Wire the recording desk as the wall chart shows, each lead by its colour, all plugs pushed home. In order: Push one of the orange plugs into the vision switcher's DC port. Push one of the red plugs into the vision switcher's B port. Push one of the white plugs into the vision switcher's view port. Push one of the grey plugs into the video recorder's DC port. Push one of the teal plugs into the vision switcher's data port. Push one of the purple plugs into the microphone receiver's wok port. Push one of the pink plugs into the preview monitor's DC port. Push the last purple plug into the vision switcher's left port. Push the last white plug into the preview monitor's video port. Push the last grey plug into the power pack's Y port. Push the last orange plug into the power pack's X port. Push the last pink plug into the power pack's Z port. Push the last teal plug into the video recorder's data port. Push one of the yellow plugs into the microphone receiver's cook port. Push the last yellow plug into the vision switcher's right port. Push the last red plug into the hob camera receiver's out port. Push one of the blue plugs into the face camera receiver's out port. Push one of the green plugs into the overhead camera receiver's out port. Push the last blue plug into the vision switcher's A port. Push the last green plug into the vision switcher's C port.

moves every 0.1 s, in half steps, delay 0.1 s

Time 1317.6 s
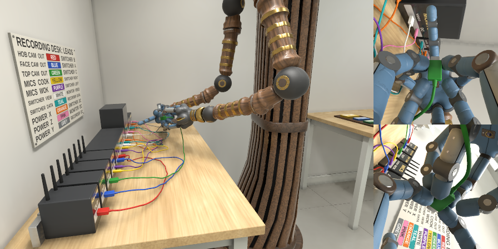C514 R463569549497496400481402505016t500483662i615500677m500518662r378500675e557527599 L469568549417516554452431445034t500527679i527500679m500473679r473500679e587516437

Lm500501500
hold
Lt500498499i499500500r501500500
L500498502t500494499i493500500m500506500r506500500
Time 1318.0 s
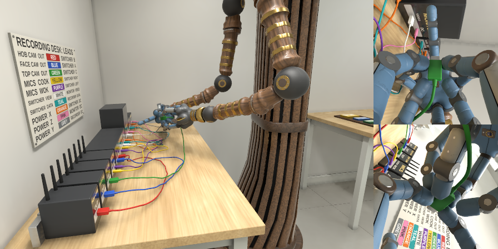C514 R463569549497496400481402505016t500483662i615500677m500518662r378500675e557527599 L469568549417516554452431445034t500527679i527500679m500473679r473500679e587516437

L498500504t500494500i490500500m500510500r511500500
Li500500499m500505500r505500500
Lt500499500i499499499r501500499
Lt500495498i491499497m500507497r506500497
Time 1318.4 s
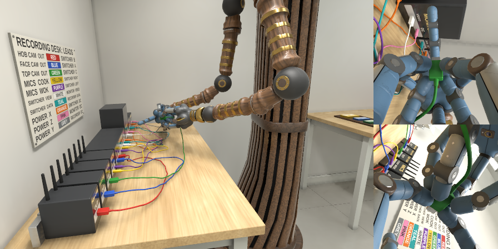C514 R463569549497496400481402505016t500483662i615500677m499518662r378500675e557527599 L469568550417516553452431445023t500521679i524501679m500479680r478500680e587517437

Lt500493497i488499496m500510495r510500495
Lt500494497
hold
L502498500
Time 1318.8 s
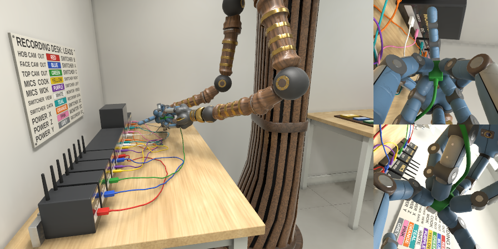C514 R463569549497496400481402505016t500483661i615500677m499518662r378500675e557527599 L469568550417516553452431445020t500520679i519502679m500480679r480500678e587517437

L500496494
L500496492i493498497m500507497r507500497
Lt500497499i495498498m500506498r505500498
Lm500506497
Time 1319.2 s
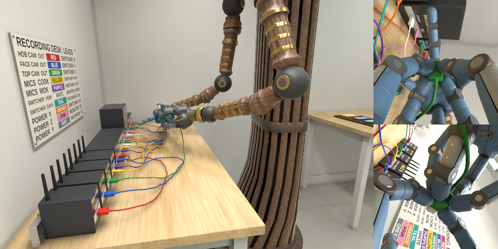C514 R463569549497496400481402505016t500483662i615500677m499518662r378500675e557527599 L469568548417516554452431446020t500519678i518501678m500480679r480500679e587516436

Lt500497499
Li495499497m500507496r506501497
Lt500495497i492499496m500510495r509501496
hold
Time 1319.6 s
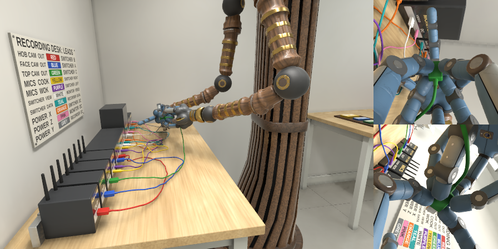C514 R463569549497496400480402505016t500483662i615500677m499518662r378500675e557527599 L468568548417516554452431446020t500519679i517501678m500479679r480499679e587516436

hold
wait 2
Rt500503498m501493496r496500497 Lt500496498i495499497m500509496r507501496
Rt500501499m500498499r499500499 Lt500497499i496499498m500508497r506501497
Rt500499500m500501500r499500500 Lm500507497
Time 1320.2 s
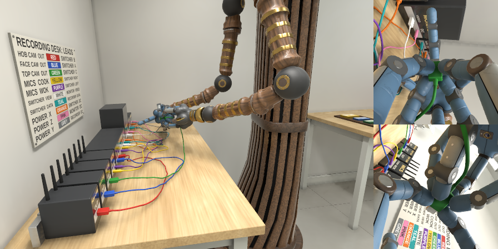C514 R463569549497496400480402505016t500483662i615500677m499519662r378500675e557527599 L468568548417516554452431446020t500519678i517501678m500479679r481499679e587516436

Rt500499500 Lt500498499i497499499r505501498
Rt500498500m500502499 Lm500506497
Rt500497500m500502499
Rt500493500i513500494m501506499r490500493
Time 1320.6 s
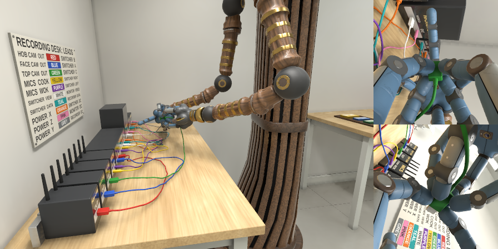C514 R463569549497496400480402505020t500481662i615500677m499521663r378500675e557527599 L468568548417516554452431445020t500519679i517502678m500479679r480500679e587516436

Ri519500489m501506500r488500492 Lr505500498
Ri519500489m501504501r488500492
Ri515500490m500501501r487500490
Ri512500490r489500492
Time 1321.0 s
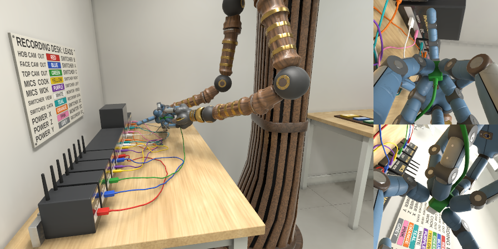C514 R463569549497496400480402505033t500474662i635500666m500527662r365500667e557527599 L468568548417516554452431445020t500519679i517502678m500479679r480500679e587516436

Ri507500494r491500492
R502498506t500499501
R502500520i505500496r497500497
R505500536i505500496
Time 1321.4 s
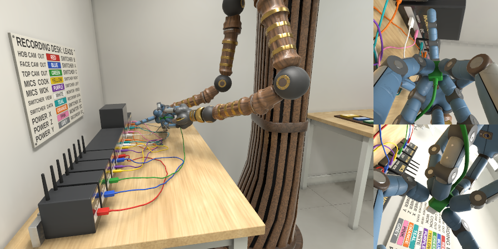C514 R463569550497496400480402505033t500474662i641500662m500526663r358500661e557527599 L468568548417516554452431445020t500519679i517502678m500479679r480500679e587516436

R509500554504502498500
R513500560510502496500 L500500498498500500500
R519498554518506494500i502500498r495500496 L498502490492500502500
R525496543522508491500 L494506484486498502500
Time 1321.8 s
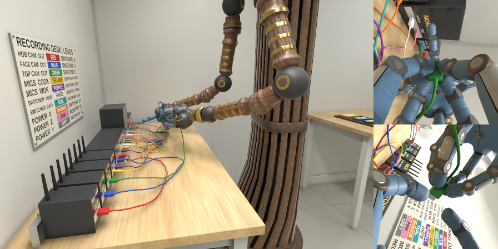C514 R464569561495501400478402500033t500474663i644500659m500526663r357500660e562527605 L468568548417516553452431446020t500519679i517502678m500479679r480500679e588516436

R529494539526508489500r497500497 L489510476478498503500
R529494537526510489500 L485510468472496503500e539502527
R531494539528510489500 L481512462470496503500e520500514
R531494541530512489500 L479514462468496503500e496498494
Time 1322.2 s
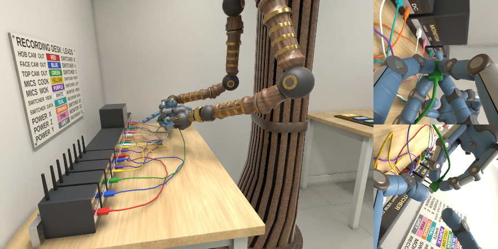C514 R470569570490522403470406482033t500474663i644500659m500526663r354500657e578525624 L465570542415523548455421458020t500519679i517502678m499480679r481500679e594516440

R531494541530512489500 L479516460464496503500
R533494541530512489500r501500501 L481516460464496503500
R533494541532510487500 L479516460464496503500
R533496543532510487500 L479516464464498503500
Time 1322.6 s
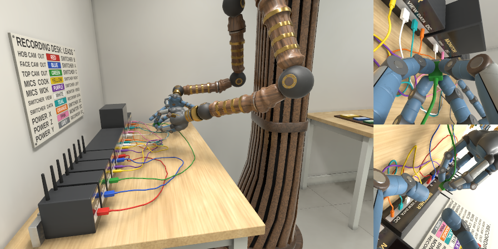C514 R476569578485543411461415466033t500474663i644500659m500526663r354500657e589522633 L461574534414532540457413476020t500520679i517502678m499480679r481500679e590516437

R533496541532510489500 L481516466464498503500
R533494541532510489500 L479516464464496503500
R533494541532510487500 L479516464464494503500
R531496541532510487500e525480533 L479516468466496505500
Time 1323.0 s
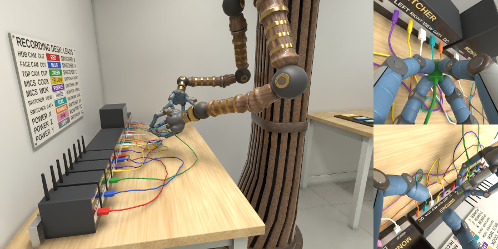C514 R483569590483567428449432448033t500473663i644500659m500526663r354500658e600516643 L455578525412540527460409503020t500520679i517502678m499480679r481500679e582516434

R531496541532510487500 L477516471466496505500
R531496541532510487500 L477516471464496503500
R527496535528510489500 L477516471464496503500
R523496525522506491500 L477516471466496503500
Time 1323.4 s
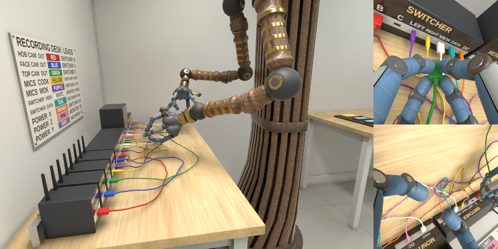C514 R490569600485584447438450439033t500473663i644500659m500526663r354500658e604512648 L449582518411542514462411526020t500520679i517502678m499480679r481500679e578518437

R514498516514504494500 L479516472466496503500
L479516472464496503500i496498498m501506497r505500497
R502500500502500500500 L477516477464496505500i497498499r504500498
L477516477466494505500i497498498r505500497
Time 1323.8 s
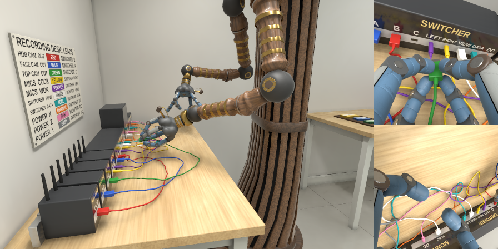C514 R492569603487588455435458437033t500473663i644500659m500526663r354500658e604512649 L445586512409542502463419545020t500520679i517502678m499480679r481500679e576519440

L475518475468494503500i496498498r505500498
L469522473470496503500
L463524475478498503500t500496498
L464524483490500500500
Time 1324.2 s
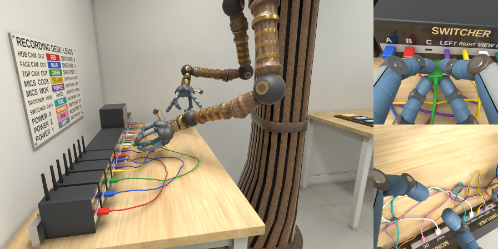C514 R492569603487588455435458437033t500473663i644500659m500526663r354500658e604512649 L437591506408538488464433564020t500520679i517502678m499480679r481500679e571523450

L468520489
L476514495500500500500
L486508496
L496502498t500497499i497499499m501505498r504501498
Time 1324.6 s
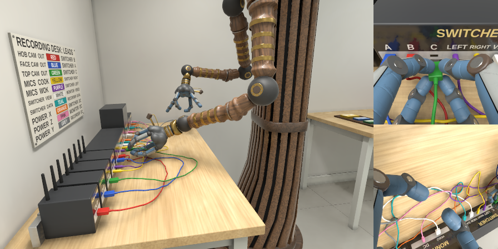C514 R492569603487588455435458437033t500473663i644500659m500526663r354500658e604512649 L431595504408538487464435566020t500520679i517502678m499480679r481500679e569524455

hold
hold
hold
R502498500
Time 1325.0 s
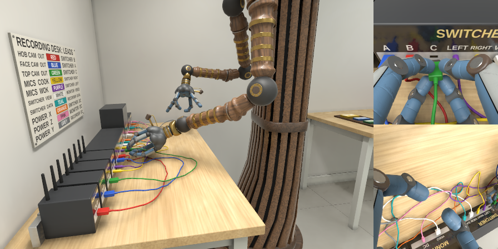C514 R492569603487588455435458437033t500473663i644500659m500526663r354500658e604512649 L430595504408538487463435566020t500520679i517502678m499480679r481500679e569524455

hold
L500498498
hold
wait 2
L496500496494500500500e492502502
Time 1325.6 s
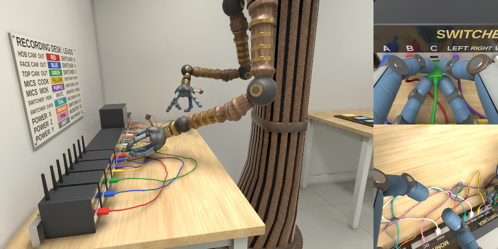C514 R492569603487588455435458437033t500473663i644500659m500526663r354500658e604512649 L430595503408538487463435566020t500520679i517502678m499480679r481500679e569524455

L490504494490502500500
L486504494488502500500
L488504494488502498500
L494502498
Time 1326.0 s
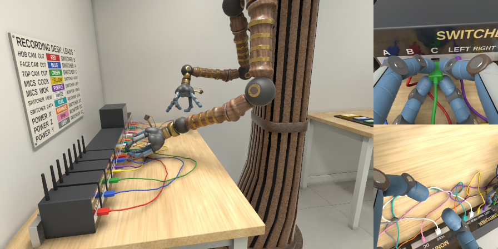C514 R492569603487588455435458437033t500473663i644500659m500526663r354500658e604512649 L428596503408537485464439571020t500520679i517502678m499480679r481500679e568525457

L500500500498500500500
hold
hold
L500500496
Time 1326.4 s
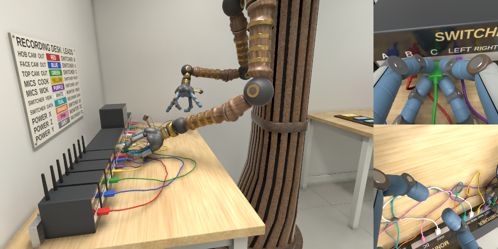C514 R492569603487588455435458437033t500473663i644500659m500526663r354500658e604512649 L427596503408537485464441573020t500520679i517502678m499480679r481500679e567525458

L498504496500500498500
L496506496
L496506496
L496504498
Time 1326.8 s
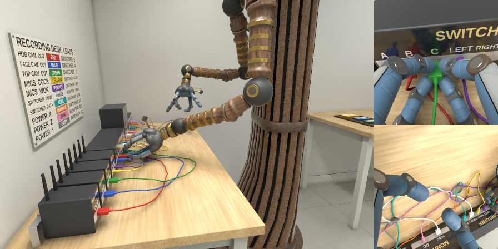C514 R492569603487588455435458437033t500473663i644500659m500526663r354500658e604512649 L426598502409538485464442573020t500520679i517502678m499480679r481500679e567525459

L498500498
L498500498500500496500t500496498i497499498m500505498r503500499
L498502498500500492500
L498502498502500490500
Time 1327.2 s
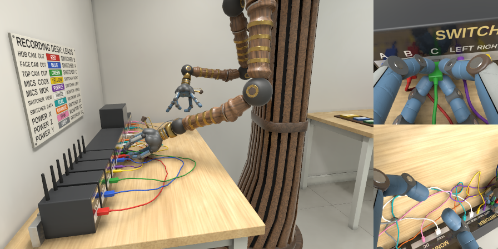C514 R492569603487588455435458437033t500473663i644500659m500526663r354500658e604512649 L425598502410540485462443573020t500519679i516502678m499480679r481500679e567526460

L498502498502500492500t500496498i496499498m501507497r505500497
L498502498502500494500r506501497
hold
hold
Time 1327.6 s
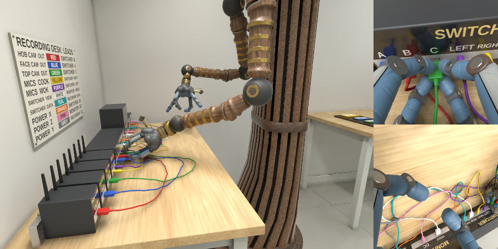C514 R492569603487588455435458437033t500473663i644500659m500526663r354500658e604512649 L425599502412544485460444572020t500519678i516502678m499479679r481499679e567526460

L500504498492500498500
L500506498484500498500
L498506498
L498504498496500498500
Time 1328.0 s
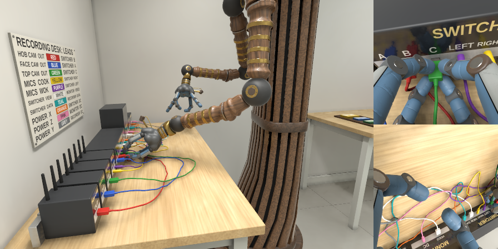C514 R492569603487588455435458437033t500473663i644500659m500526663r354500658e604512649 L425599502412543482460449576020t500519678i517502678m499479680r480499679e566526461

L496504496
L494504496
hold
hold
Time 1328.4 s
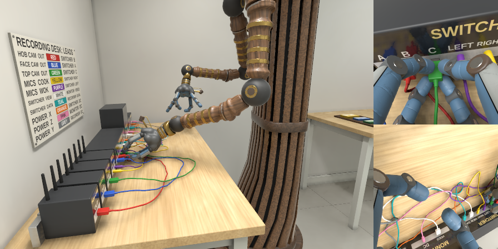C514 R492569603487588455435458437033t500473663i644500659m500526663r354500658e604512649 L425599502412543482459450576020t500519678i517501678m498479680r480499679e566526462

L500504496506500500500t500493497i490499495m502514493r512501494
L502504496510500500500t500487493i482499489m502522487r520501488
Lt500484491i477498486m502527484r525501485
L502504496r524501485
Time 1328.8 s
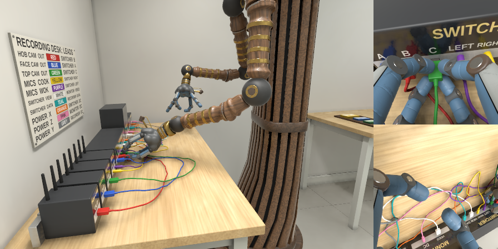C514 R492569603487588455435458437033t500473663i644500659m500526663r354500658e604512649 L425599502412544483460447574019t500518678i517502678m499480679r482499678e566526461

L502504496502500498500
hold
hold
L502508498
hold
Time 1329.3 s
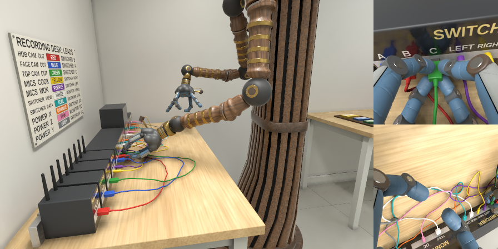C514 R492569603487588455435458437033t500473663i644500659m500526663r354500658e604512649 L425599502411544484460446574018t500518678i517502678m499481679r483499678e566526461

L498508496
L494508496
L492508496
L488510494
